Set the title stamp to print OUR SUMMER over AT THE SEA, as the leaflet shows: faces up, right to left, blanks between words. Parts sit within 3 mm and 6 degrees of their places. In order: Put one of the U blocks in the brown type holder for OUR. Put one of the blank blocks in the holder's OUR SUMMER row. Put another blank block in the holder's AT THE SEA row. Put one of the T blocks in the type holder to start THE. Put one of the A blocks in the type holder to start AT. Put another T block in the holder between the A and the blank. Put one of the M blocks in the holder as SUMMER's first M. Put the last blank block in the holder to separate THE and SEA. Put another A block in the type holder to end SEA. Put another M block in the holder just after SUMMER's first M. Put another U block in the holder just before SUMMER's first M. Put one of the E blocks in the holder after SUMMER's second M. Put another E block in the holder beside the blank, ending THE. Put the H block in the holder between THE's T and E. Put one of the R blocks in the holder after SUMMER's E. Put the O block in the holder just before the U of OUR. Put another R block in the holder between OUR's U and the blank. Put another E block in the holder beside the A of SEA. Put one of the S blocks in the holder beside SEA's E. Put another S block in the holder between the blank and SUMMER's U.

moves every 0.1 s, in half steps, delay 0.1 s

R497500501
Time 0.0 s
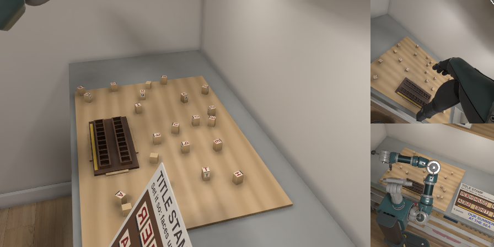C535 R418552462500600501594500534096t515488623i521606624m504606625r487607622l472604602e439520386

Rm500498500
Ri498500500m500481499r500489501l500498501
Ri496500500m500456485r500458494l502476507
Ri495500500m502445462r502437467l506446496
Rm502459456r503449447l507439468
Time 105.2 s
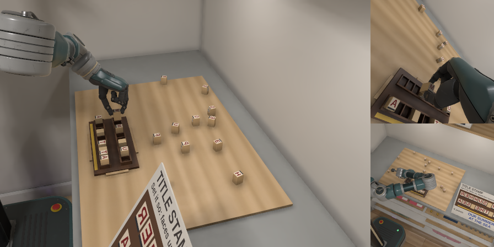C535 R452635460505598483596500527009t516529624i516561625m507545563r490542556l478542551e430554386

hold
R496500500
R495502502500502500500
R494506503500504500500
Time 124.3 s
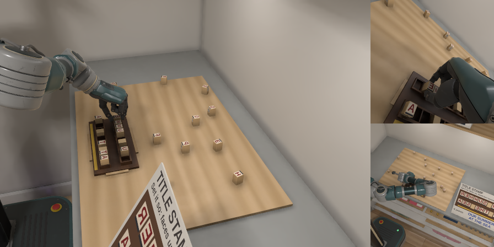C535 R450644465503600501596497527008t515531624i516563625m507545562r490543556l478541551e427566381

R499508502
hold
R497498501
hold
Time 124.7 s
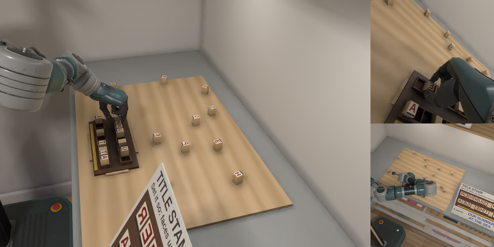C535 R450645465503600501596497527008t515531624i516563625m507545562r490543556l478541551e427566382

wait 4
R499500502t501509498i501491497
Rt500502500i500498500
Rt500499500i500501500
Rt500499500i500502500
Rt500498500i500502500
Rt500498500i500502500
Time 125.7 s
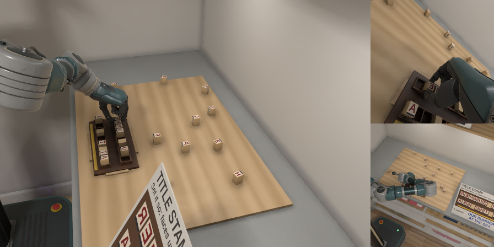C535 R450645465503600501596497527011t515529624i515564626m507545562r490543556l478541551e427566381

Rt500497500i500503500
Ri500503500m500500502r500499502l500500502
Rm500498507r500498504
Rm500498507r500499503l501498505
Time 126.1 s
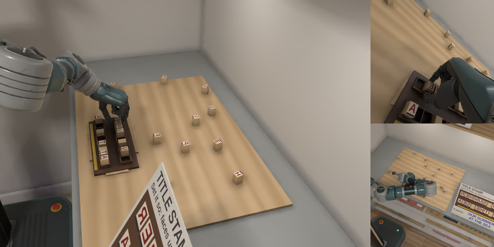C535 R450645465503600501596497527016t515526624i515568626m507545563r490542557l478541552e427566381

R496494503t500497500i500503500m500499507r500499506l500499503
R496480503t500496500i500503500m500499504l501497504
R500468500m500499503l501499503
R508462498m500500502r500500502
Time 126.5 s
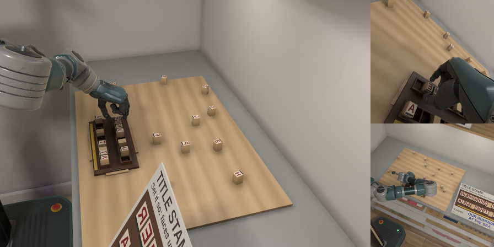C535 R450642465503600501596497527019t515523624i515571626m507543572r490541563l479538557e426565381

R522462493498498499500r500500502
R546464486496496498500m500501501l500500501
R571468477496494500500m500501501l500500501
R598476469494492499500r500499501
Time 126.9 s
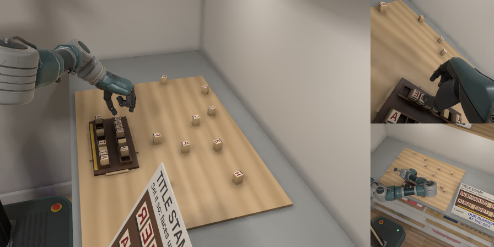C535 R460634462503600499596497529020t515522624i515572626m507543573r490541565l479539559e423560377

R615482464492490498500e494478494
R621490461492490498500e503480504
R621496461492490498500e511488513
R618500461492490498500e521490525
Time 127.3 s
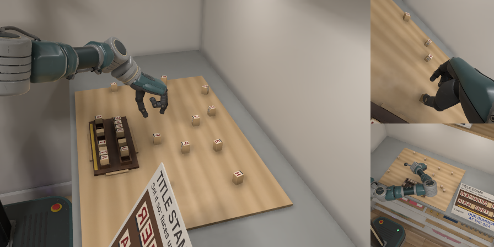C535 R486632453504600493593499537021t515522624i515572626m507544574r490540566l479539559e424556379

R618500461491490495500
R618498461491490495500
R613504463493490496500
R599518467493492496500
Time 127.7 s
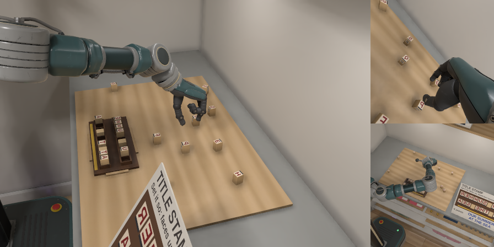C535 R509632445506599488590500543021t515522624i515572626m507544574r490540566l479539559e429555384

R579534475495494497500
R553542485496496498500
R530540491497498496500
R508524498
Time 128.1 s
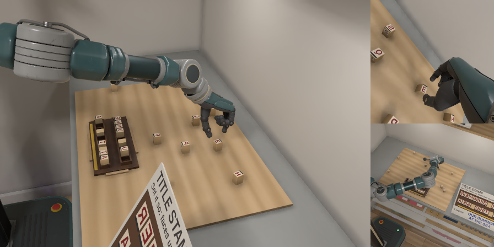C535 R526639440508599485589500546021t515522624i515572626m507544574r490540566l479539559e435560394

R497508501
hold
hold
hold
hold
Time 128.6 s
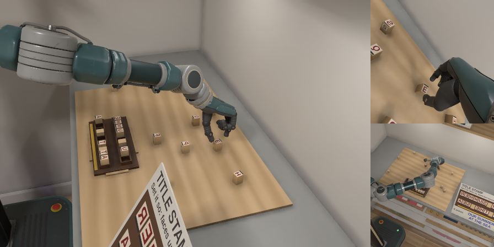C535 R526641439509599485589499546021t515522624i515572626m507544574r490540566l479539559e436562395

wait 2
R495508502499498502500
R493518501499496502500t500503500i499496500
R493522501t500505500i499494500
R495522502t500505500i500493500
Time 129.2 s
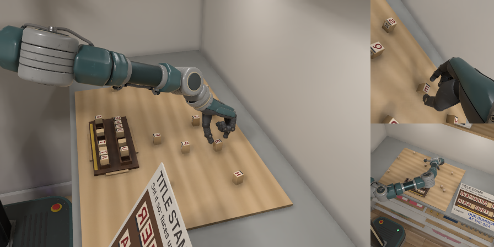C535 R526643439508599485588500548020t515522624i515571626m507544574r490540566l479539559e436563395

R495514502t500505500i501493500
R497506501t500504500i501493500
Rt500504500i501493500
Rt500502500i500496499
